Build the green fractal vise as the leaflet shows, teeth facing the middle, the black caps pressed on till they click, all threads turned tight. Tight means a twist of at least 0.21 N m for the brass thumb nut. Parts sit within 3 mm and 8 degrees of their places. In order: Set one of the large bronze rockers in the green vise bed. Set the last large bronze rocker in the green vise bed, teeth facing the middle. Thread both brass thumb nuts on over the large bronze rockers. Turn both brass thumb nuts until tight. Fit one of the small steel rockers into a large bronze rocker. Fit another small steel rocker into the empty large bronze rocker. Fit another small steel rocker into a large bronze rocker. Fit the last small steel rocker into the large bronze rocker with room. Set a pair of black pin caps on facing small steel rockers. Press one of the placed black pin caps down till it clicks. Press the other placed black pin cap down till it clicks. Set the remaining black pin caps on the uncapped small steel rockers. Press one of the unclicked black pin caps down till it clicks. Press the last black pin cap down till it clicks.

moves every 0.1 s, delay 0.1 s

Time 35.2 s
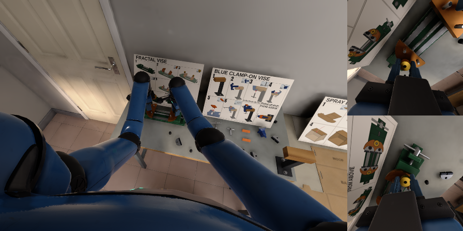C557 R502686373499600500523500403027e530619299 L460686383500600500511500401027e454639304

R499499500500556500500 L500501499500556501500
R499499500500556500500 L500501499500556500500
R499499500500555500500 L500501499500556500500
R499499500500551500500 L500501499500552500500
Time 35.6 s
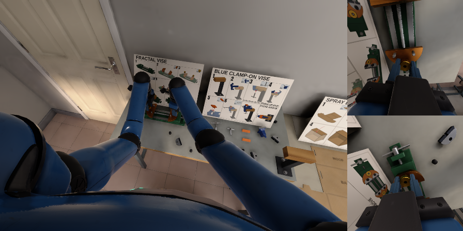C557 R502686373499600501441500419027e530620298 L460686383500600501433500426027e454640304

R500499500500532500500 L500501500500532500500
hold
hold
hold
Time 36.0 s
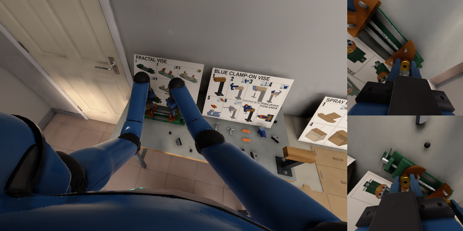C557 R502686373499600501415500447027e530620298 L460686383500600501410500457027e454640304

hold
R500500501500500500510 L500501500500500500510
R500500501500500500509 L500501500500500500509
hold
L500501500
R500500499500496500500 L500500500500496500500
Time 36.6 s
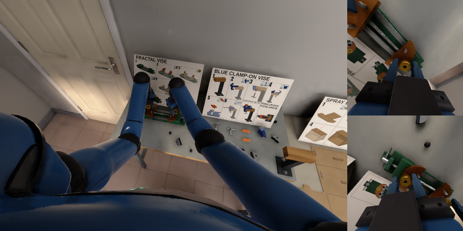C557 R502686374499600501415500447036e530620298 L460687383500600501410500457037e454640303

R500499499500477500500 L500498499500477500500
R500498499500456500500 L500497499501456500500
R500497499500447500500 L500497499501447500500
R500498499501445499500 L500498500500445499500
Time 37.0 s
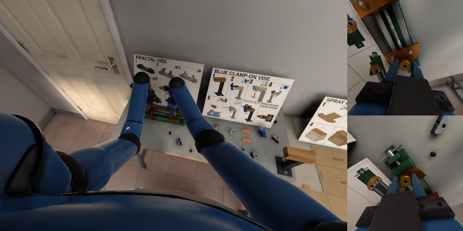C557 R502686373499600501456500410036e530620298 L460686383499600501446501416036e454640303

R500499500501445499500 L500499500500445499500
R500499500500445499500 L500499500500445499500
R500499500500445500500 L500499500500445499500
R500500500500445500500 L500499500500445500500
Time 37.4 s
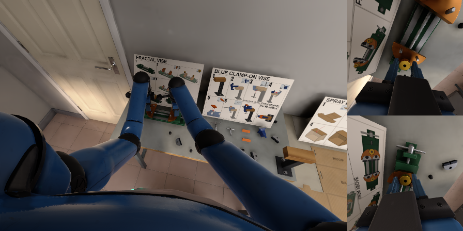C557 R502685373499600501539501408036e530620298 L460686383500600501528501404036e454640303

R500500500500445499500 L500500499500445500500
R500499500500445499500 L500500499500445499500
R500499499500445500500 L500499500500445499500
R500500499500445500500 L500499500500445499500
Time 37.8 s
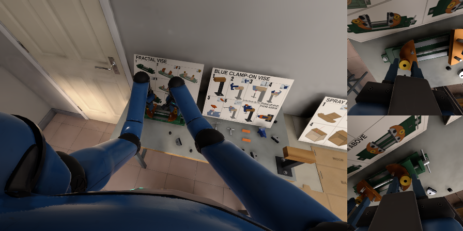C557 R502685373499600501595501468036e530620298 L460685383500600501590501457036e454640303

R500500500500445500500 L500500500500445499500
R500499500500445500500 L500500500500445500500
R500499500500445499500 L500499500500445500500
R500500499501445499500 L500499499500445499500
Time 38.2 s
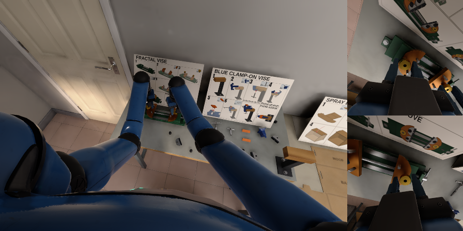C557 R502685373500600500587500549036e530619299 L460685383500600501592500539036e454640304

R500500499500445500500 L500499499500445499500
R500500499500445500500 L500499499500445500500
R500499500500445500500 L500499500500445500500
R500500500500445500500 L500500500500445500500
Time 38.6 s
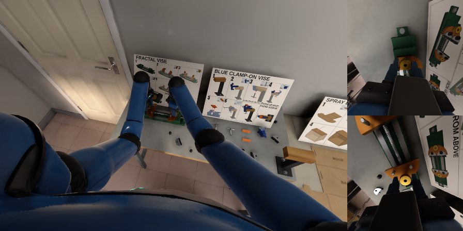C557 R502685373500600500521500598036e530619299 L460685383500600500532500595036e454640304

R500499500500445500500 L500500500500445499500
R500499500500445500500 L500499500501445499500
R500500500500446500500 L500500500500446500500
R500501500500445500500 L500501500500445500500
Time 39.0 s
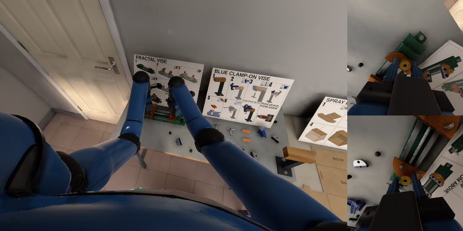C557 R502685373500600500441500581036e530619299 L460685383500600500450500587036e454640304

R500501500501445500500 L500501500500445500500
R500501500501449500500 L500501499500449500500
R500501499500469500500 L501501499500469500500
R500500500500489500500 L501500500500489500500
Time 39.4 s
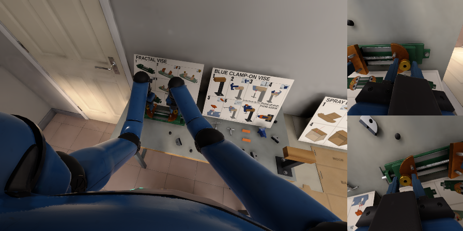C557 R502686373500600500403500524036e530619299 L460686383500600500406500535036e454640304

R500500500 L500500500
hold
R500500500500501500464 L500500500500501500464
L500499500
hold
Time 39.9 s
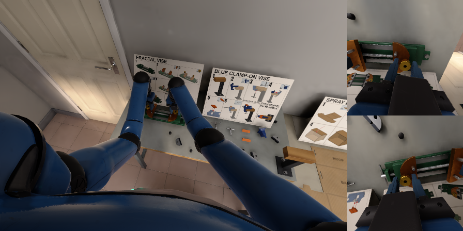C557 R502686373500600500403500523035e530619299 L460686383500600500406500534036e454639304

hold
hold
hold
R500499499500504500500 L500500499500504500500
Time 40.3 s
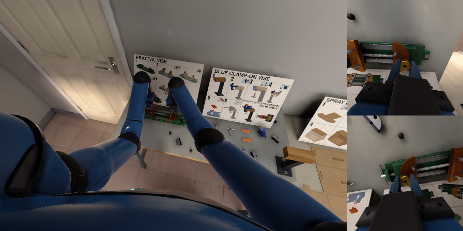C557 R502686373500600500403500523027e530619299 L460686383500600500406500534027e454639304

R500499499500523500500 L500500499500523500500
R500499499500544500500 L500500499500544500500
R500499499500553500500 L500500499500553500500
R500499500500555500500 L500500499500555500500
